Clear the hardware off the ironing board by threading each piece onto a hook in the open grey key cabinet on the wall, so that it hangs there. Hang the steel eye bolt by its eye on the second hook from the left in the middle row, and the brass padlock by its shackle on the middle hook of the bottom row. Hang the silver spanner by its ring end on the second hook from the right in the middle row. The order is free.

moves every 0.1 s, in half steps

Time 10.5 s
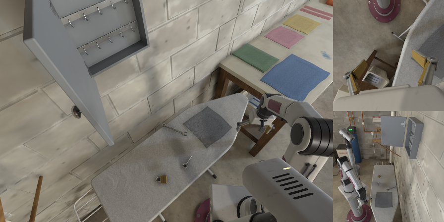C555 R604737374500600500400500510144

R500500500500500500460
R492498497500498500460
R481492492500496500460
R458486484503498499500
R437482476503504499460
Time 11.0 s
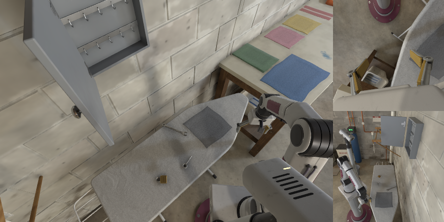C555 R601736373500600500400500509122

R413482465502512501460
R393480459502520501460
R380482453502526501460
R374484451502528504460
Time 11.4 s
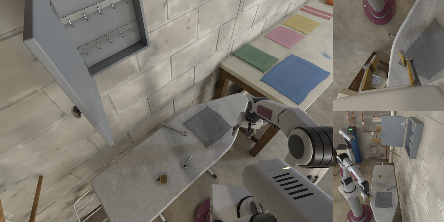C555 R585733367501600502402500518062

R371488449502528504462
R371490449501526506500
R369494448499526504500
R369496448501526506500
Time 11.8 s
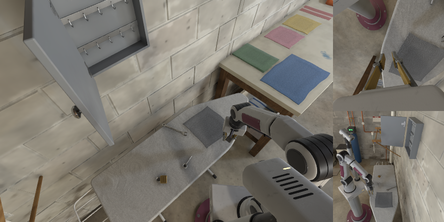C555 R564731359500600503405499533024

R369500448499524504500
R369502448499524504500
R369506448498524506500
R369510448498526506500
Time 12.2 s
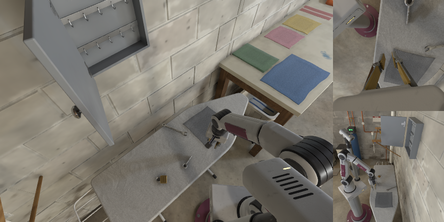C555 R543731351499600504411498546024

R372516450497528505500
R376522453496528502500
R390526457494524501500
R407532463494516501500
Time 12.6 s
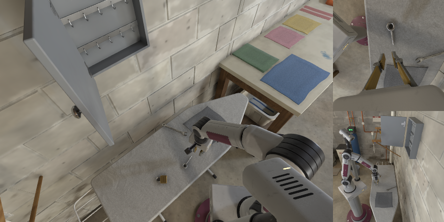C555 R523734343499600503419498559024

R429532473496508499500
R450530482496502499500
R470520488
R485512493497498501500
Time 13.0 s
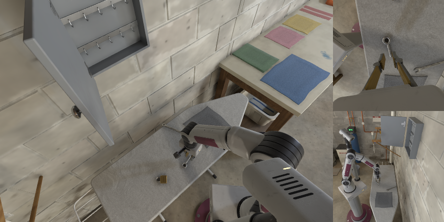C555 R513739340500600500421500561024

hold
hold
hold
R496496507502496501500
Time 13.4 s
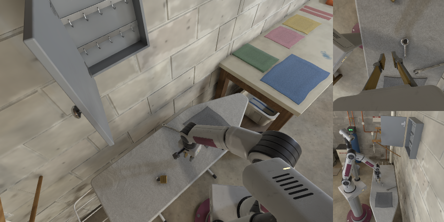C555 R512739339500600500421500561024

R490492512502492501500
R482488520503486502500
R478488524502480501500
R475494524502476501500
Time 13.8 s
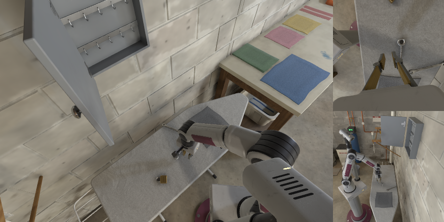C555 R509737342499600501416499554024

R475500524500476500500
R482508517498480499500
R491514511497486498500
hold
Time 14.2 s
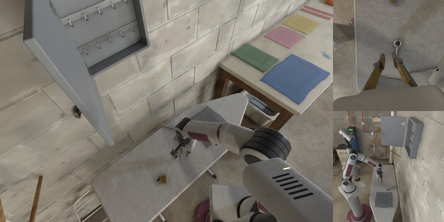C555 R507739345500600500410500544024

hold
hold
hold
R492496509502502501500
R482490520502504501500
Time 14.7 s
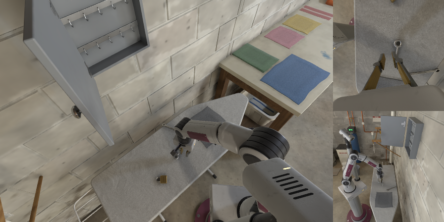C555 R507739346500600500410500544024

R468488534502506501500
R461490541502510501500
R466500538
R476512525498506499500
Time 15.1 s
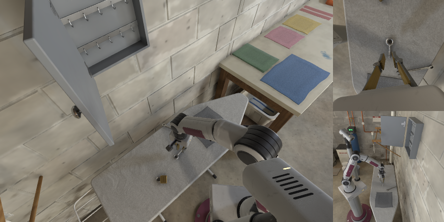C555 R501737351499600501412499548024

R489514514498504499500
hold
hold
hold
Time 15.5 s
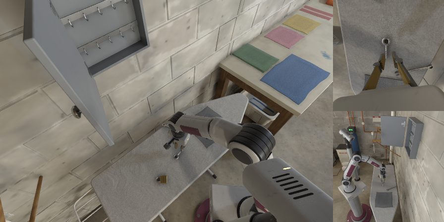C555 R500739353500600500413500549024

hold
R505506496500504500500
R512512493500510500500
R512518493500516500500
R508520495500520500500
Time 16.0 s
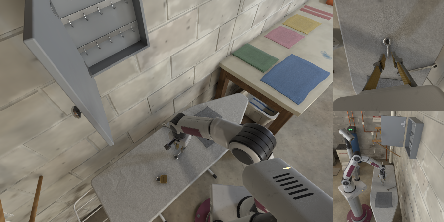C555 R501741352500600500416500554024

R504522498500522500500
R503522499500524500500
R503526499500522500500
R501528498500520500500
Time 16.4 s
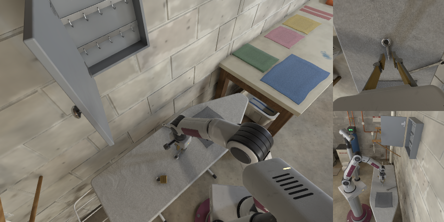C555 R502745352500600500424500565024

R500528500
R500526500
R500518500
hold
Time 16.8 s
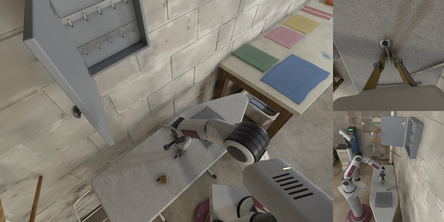C555 R502749352500600500426500568024

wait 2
R500502500500500500490
R500502500500500500490
R500502500500500500490
hold
R500502500500500500478
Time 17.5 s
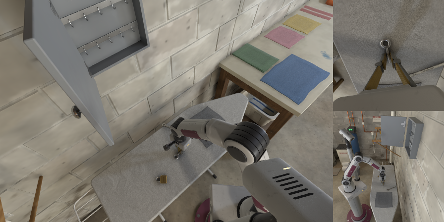C555 R502749352500600500426500568014

hold
hold
hold
hold
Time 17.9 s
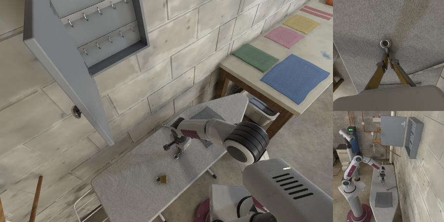C555 R502749352500600500426500568007

hold
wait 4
R499486502503500502500
R497468501504500505500
R494438501510500511500
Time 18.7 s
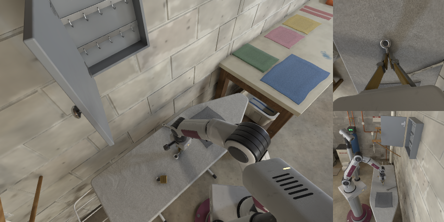C555 R502747352499600501426498568006

R491414503512502515500
R484390506516510523500
R477376509519518526500
R473372509518526531500
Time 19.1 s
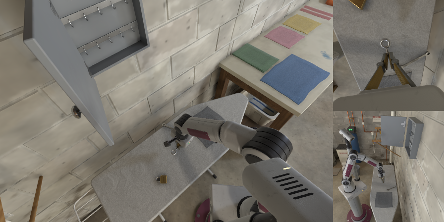C555 R499731353488599510430485570006

R469374511516530534500
R465378513515532536500
R462378514514532538500
R460378514511532538500
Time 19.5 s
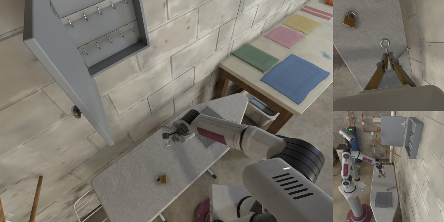C555 R494711355472594522448466579006

R459376516510530540500
R456376517507530540500
R453376517506528542500
R452376519504528541500
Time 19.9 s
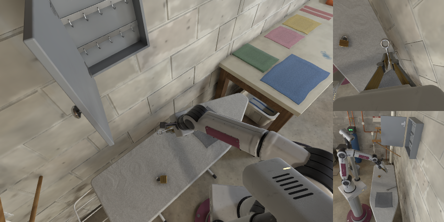C555 R487690358457584533472453584006

R451374521503526543500
R449374519502526544500
R446374520499526545500
R446372520499524545500
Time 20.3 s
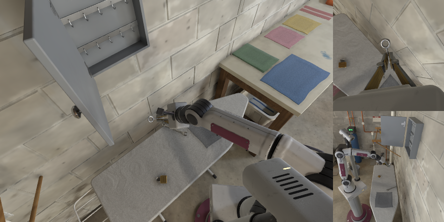C555 R479670361444572542497448585006

R447372523497522546500
R446372524496522547500
R445372526494520546500
R445374526494520546500
